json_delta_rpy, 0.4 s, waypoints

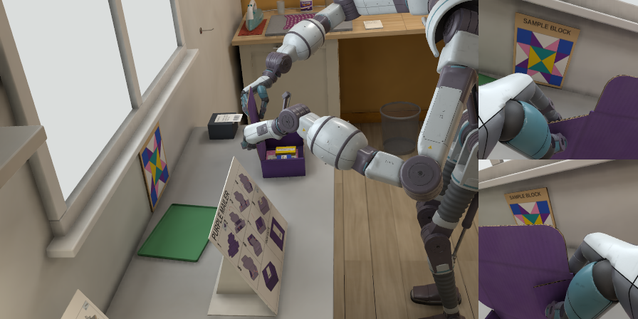R 742 -49 993, -11 68 -73, 99 16 1, 3, tips 23 36 153, 30 61 154, 6 58 153. L 712 180 997, 20 -67 -71, -95 -31 3, 0, tips 22 -50 153, 29 -68 154, 5 -69 154. Base. Camera 397 1988 1941, 18 -86 -48, -98 -15 -11

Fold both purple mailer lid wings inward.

{"right": {"position": {"x": 0.3, "y": 0.1, "z": -0.1}, "rotation": {"roll": -0.1, "pitch": 0.0, "yaw": 0.0}, "grip": 0.00, "thumb": {"thumb_x": -1.0, "thumb_y": 11.7, "thumb_z": -3.2}, "index": {"index_x": -0.4, "index_y": -8.7, "index_z": -2.5}, "middle": {"middle_x": 0.5, "middle_y": -3.1, "middle_z": -2.0}}, "left": {"position": {"x": -13.4, "y": -6.9, "z": 1.5}, "rotation": {"roll": 2.4, "pitch": 4.9, "yaw": 21.7}, "thumb": {"thumb_x": 1.2, "thumb_y": -13.0, "thumb_z": -4.6}, "index": {"index_x": 0.4, "index_y": 9.3, "index_z": -3.6}, "middle": {"middle_x": 1.0, "middle_y": 6.1, "middle_z": -2.7}}, "base": {"forward": -0.2, "left": -0.2, "turn_left": 0.0}}
